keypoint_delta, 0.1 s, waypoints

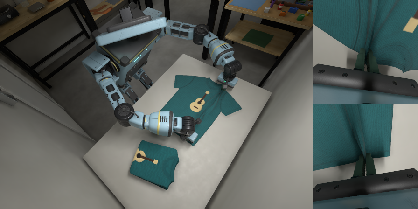R 58 891 270, 0 100 0, 77 0 -64, 5. L 347 891 607, 1 100 1, -76 0 65, 7. Base. Camera 1726, -12 86 50, 99 13 0

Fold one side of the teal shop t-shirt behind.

R501501500495500502502500496 L500502500497500503504500498 B500499500
